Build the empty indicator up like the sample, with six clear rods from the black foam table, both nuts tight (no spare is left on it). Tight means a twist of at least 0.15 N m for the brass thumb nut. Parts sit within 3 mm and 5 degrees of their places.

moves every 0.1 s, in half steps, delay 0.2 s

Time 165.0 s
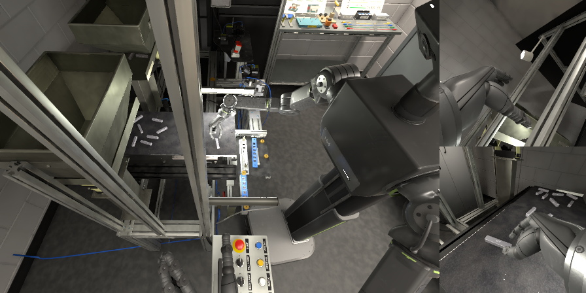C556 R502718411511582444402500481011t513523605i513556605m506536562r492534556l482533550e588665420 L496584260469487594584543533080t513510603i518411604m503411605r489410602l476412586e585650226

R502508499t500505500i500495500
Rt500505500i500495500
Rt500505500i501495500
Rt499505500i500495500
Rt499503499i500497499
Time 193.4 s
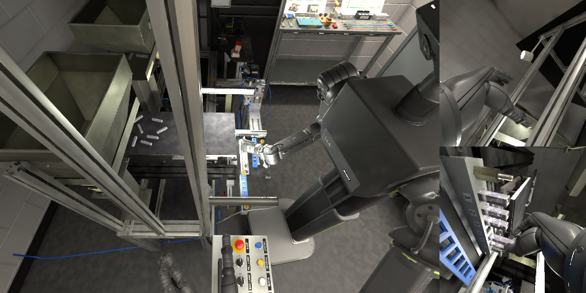C556 R541721403499558582400499499001t513529605i513549606m506536556r491535550l482534545e629667397 L496584260469487594584543533080t513510603i518411604m503411605r489410602l476412586e585650226

R503514501
R503514501
hold
hold
hold
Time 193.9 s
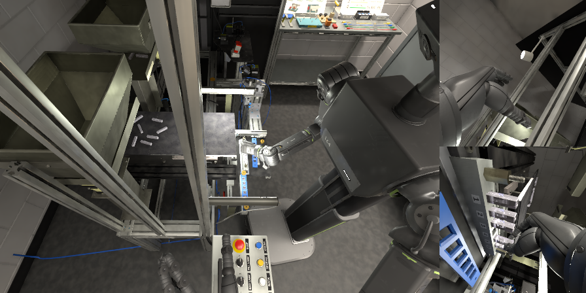C556 R541724403499558582400499499001t513529605i513549606m506536556r491535550l482534545e628668397 L496584260469487594584543533080t513510603i518411604m503411605r489410602l476412586e585650226

hold
R501498502t500503499i501497499
Rt500499500i500499500
Ri500501500
Rt500499500i499502500
R503498501t500498500i499502500
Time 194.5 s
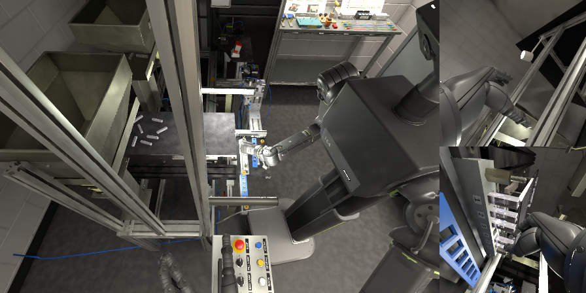C556 R541724403499558582400499499003t513527605i513550606m506536556r491535550l482534545e628668397 L496584260469487594584543533080t513510603i518411604m503411605r489410602l476412586e585650226

Rt500497500i499503500
Rt500495500i500505500m500500502r500500502l500500501
Rm500500504r500500503
Rt500498500m499500504l500500501
Rm499500504l500500501
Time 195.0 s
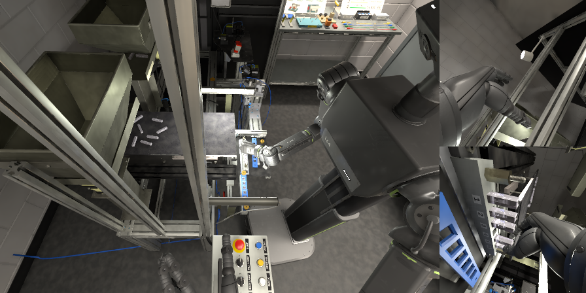C556 R541724403499558582400499499010t513523605i513555606m506536558r492535551l482534546e628668397 L496584260469487594584543533080t513510603i518411604m503411605r489410602l476412586e585650226

R501492502m500500502r500500502l500500501
R501480502m500500502l500500501
R494464502500496500500l500500501
R485452505500492500500r500500501l500500501
R463446510499482498500
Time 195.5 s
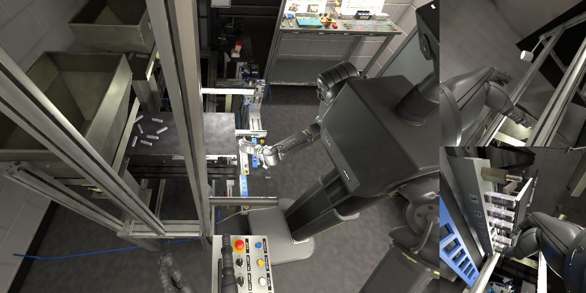C556 R541721403499558582400499499011t513522605i513556606m505536562r492535554l481534548e629667397 L496584260469487594584543533080t513510603i518411604m503411605r489410602l476412586e585650226

R437450516497470497500r500499501l501500501e472492560
R414458524494460496500l501499502e453490579
R403466527494454496500l500500501e439486592
R397472529492452497500l500499501e432482595
R397474529492452497500e426474597
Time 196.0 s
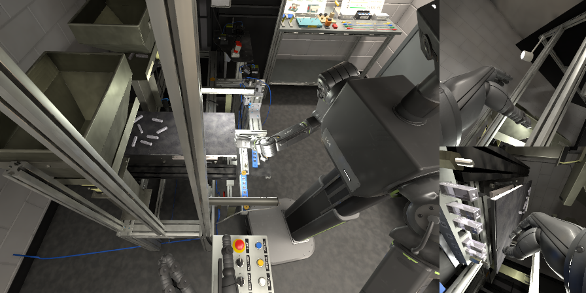C556 R528712406484560579402501480011t513522605i513556606m505536562r492534555l482533550e623666408 L496584260469487594584543533080t513510603i518411604m503411605r489410602l476412586e585650226

R397478529492452497500e419466596
R397484529492452497500e412458594
R397488529492452497500
R397494529491452495500
R397498529491450495500
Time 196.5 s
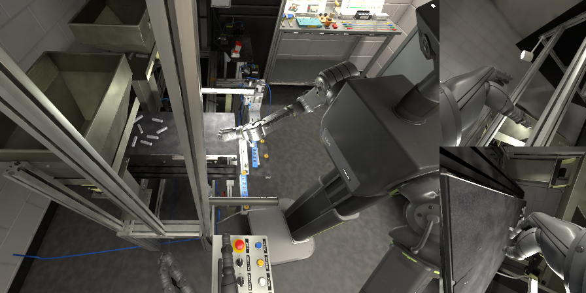C556 R507709411462564567414502449011t513522605i513556606m505536562r492534555l482533550e607660426 L496584260469487594584543533080t513510603i518411604m503411605r489410602l476412586e585650226

R397502529491450495500
R398504531492452497500
R404506530492456497500
R412508529494460496500
R424508526494464496500
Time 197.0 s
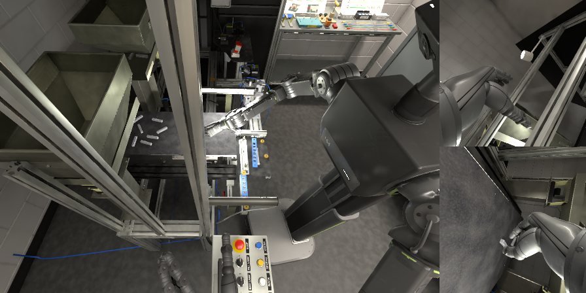C556 R483710415444568547438502422011t513522605i513556606m505536562r492534555l482533550e586648439 L496584260469487594584543533080t513510603i518411604m503411605r489410602l476412586e585650226

R437508525494470496500
R449510522497476497500
R464512518497484499500
R481512512
R493512505
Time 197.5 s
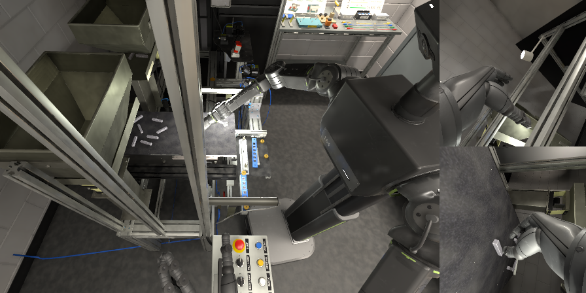C556 R472713418438570535452501412011t513522605i513556606m505536562r492534555l482533550e568638440 L496584260469487594584543533080t513510603i518411604m503411605r489410602l476412586e585650226

hold
hold
hold
hold
hold
R504498498
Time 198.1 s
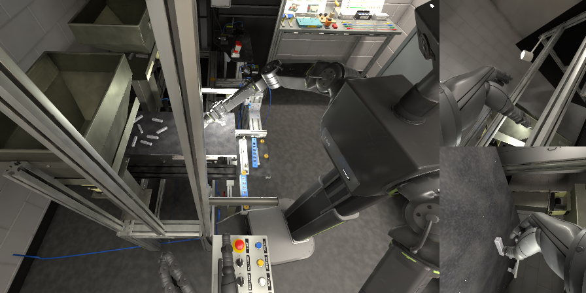C556 R471714419437570533453500412011t513522605i513556606m505536562r492534555l482533550e566637439 L496584260469487594584543533080t513510603i518411604m503411605r489410602l476412586e585650226

R503496497
hold
hold
R504498498
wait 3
R499506503
R495514504500498500500
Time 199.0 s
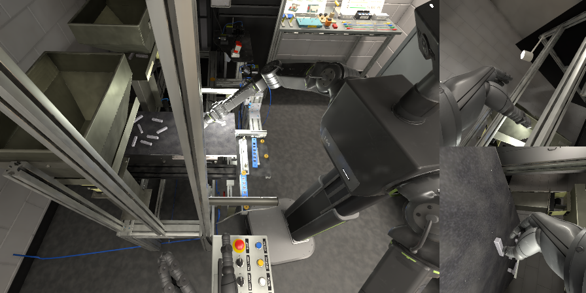C556 R471714419437570533453500412011t513522605i513556606m505536562r492534555l482533550e566638439 L496584260469487594584543533080t513510603i518411604m503411605r489410602l476412586e585650226

R490524507
R490528507
R493526505499500498500
R499522503t500503500i500496500
Rt499506500i500493500
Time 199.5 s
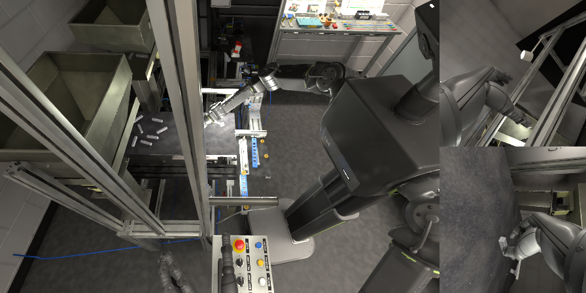C556 R469719420437571533454500411011t513522605i513556606m505536562r492534555l482533550e563639436 L496584260469487594584543533080t513510603i518411604m503411605r489410602l476412586e585650226

R504508498i500493500
Rt500505500i501493500
Rt500505500i501493500
Rt501503499i501495498
Rt501508497i501491496m500500499r500500499l501500499
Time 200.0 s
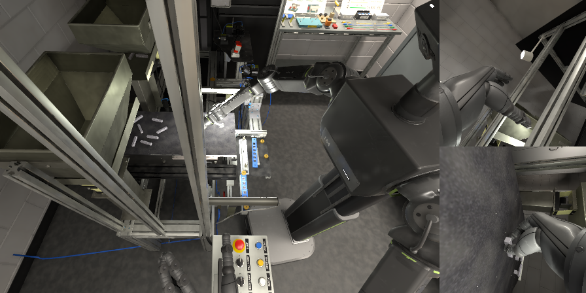C556 R469721420438571532454500411002t512528605i513549607m505536562r492534555l482533550e562640435 L496584260469487594584544533080t513510603i518411604m503411605r489410602l476412586e585650226

Rt501512495i502487494m500500497r500500497l501500498
Rt501511496i502489496
R503494501t501505498i501494498m500500497l501500498
R503482501t501506498m500500497r500500498l500500498
R508472494500504500500t501506499r500500498
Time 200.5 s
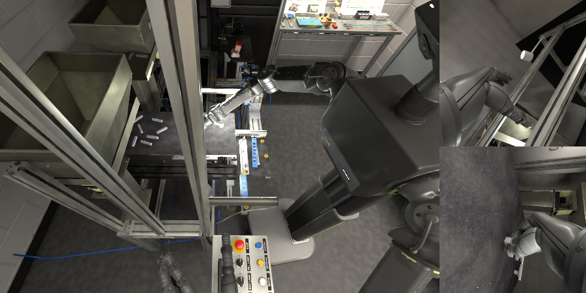C556 R469721420438571533454500411001t512528604i513548606m505536559r492534553l483533548e562640435 L496584260469487594584543533080t513510603i518411604m503411605r489410602l476412586e585650226

R520466485500512500500m500500498
R534470472500522500500r500501499l500501499
R549476466501532502500
R560482463501540502500
R567488464501548502500t501508498i501493498m500500499r500501499l500501499
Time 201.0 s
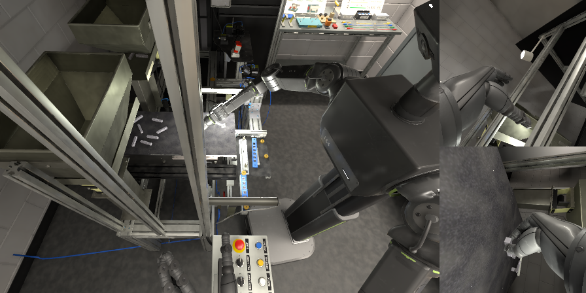C556 R474716416442572539444500417002t512528605i513548605m505537557r492534551l482534546e570643438 L496584260469487594584544533080t513510603i518411604m503411605r489410602l476412586e585650226

R570492465503552501500t501509497i501491497m500501498r500501498
R570494465503552501500t502511497i502490497l500501498
R569496464503552501500t502511496i502489496m500500498r500501498
R570498461503552501500t502512496i502488496m500500498
R569500459501554502500i502488495l500500499
